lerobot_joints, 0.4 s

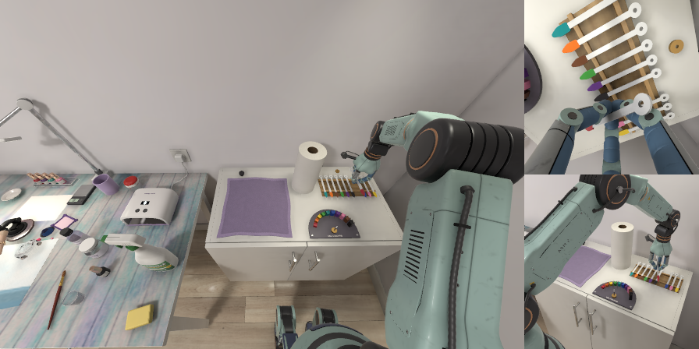R joints 16 41 75 3 55 35, 560 -170 90, 0 0 -100, 61 -79 0, 0, tips 0 -7 148, 6 4 148, -7 4 147. Torso joints 253. Base. Camera 51 215 697, 65 4 -76, 6 -100 0
{"j1.pos": 16.4, "j2.pos": 41.1, "j3.pos": 75.4, "j4.pos": 3.0, "j5.pos": 54.8, "j6.pos": 34.6, "grip.pos": 0, "thumb_x.pos": 0.0, "thumb_y.pos": -7.2, "thumb_z.pos": 147.8, "index_x.pos": 6.2, "index_y.pos": 3.7, "index_z.pos": 148.0, "middle_x.pos": -6.7, "middle_y.pos": 3.9, "middle_z.pos": 147.3, "t1.pos": 252.6, "forward.pos": 0.0, "left.pos": 0.0, "turn_left.pos": 0.0}

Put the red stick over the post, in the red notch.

{"j1.pos": 17.3, "j2.pos": 45.0, "j3.pos": 69.7, "j4.pos": 3.3, "j5.pos": 56.3, "j6.pos": 49.6, "grip.pos": 0, "thumb_x.pos": 0.0, "thumb_y.pos": -2.7, "thumb_z.pos": 145.8, "index_x.pos": 0.4, "index_y.pos": -0.1, "index_z.pos": 145.0, "middle_x.pos": -2.0, "middle_y.pos": 1.5, "middle_z.pos": 145.5, "t1.pos": 252.6, "forward.pos": -0.1, "left.pos": -0.2, "turn_left.pos": 0.0}
